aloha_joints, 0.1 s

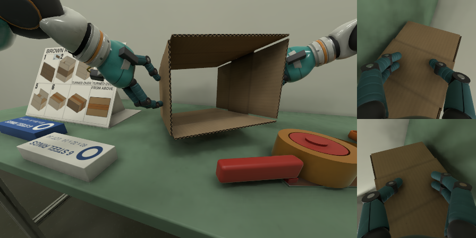R joints 72 96 -69 106 -27 22 -47, 560 -279 135, 57 66 -48, -55 -13 -82, 60, tips 0 -38 145, 12 38 147, -12 39 146. L joints 64 46 -42 121 -142 59 56, 543 3 128, 64 -58 -51, 58 -8 81, 60, tips 0 35 145, 12 -39 147, -12 -45 147. Torso joints 446. Base. Head -8 22. Camera 197 -13 174, 92 -13 -37, -14 -99 0
[1.113, 0.810, -0.733, 2.110, -2.484, 1.035, 0.969, 0.48, 0.000, 0.035, 0.145, 0.012, -0.039, 0.147, -0.012, -0.045, 0.147, 1.250, 1.673, -1.199, 1.845, -0.466, 0.383, -0.829, 0.48, 0.000, -0.038, 0.145, 0.012, 0.038, 0.147, -0.012, 0.039, 0.146, 0.446, 0.000, 0.000, 0.000, -0.139, 0.384]

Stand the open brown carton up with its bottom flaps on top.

[1.203, 0.815, -0.690, 2.070, -2.251, 1.112, 0.987, 0.49, 0.000, 0.040, 0.145, 0.012, -0.038, 0.147, -0.012, -0.039, 0.148, 1.461, 1.670, -1.323, 1.826, -0.634, 0.534, -0.496, 0.47, 0.000, -0.039, 0.145, 0.012, 0.038, 0.147, -0.012, 0.039, 0.147, 0.446, 0.000, 0.000, 0.000, -0.138, 0.384]
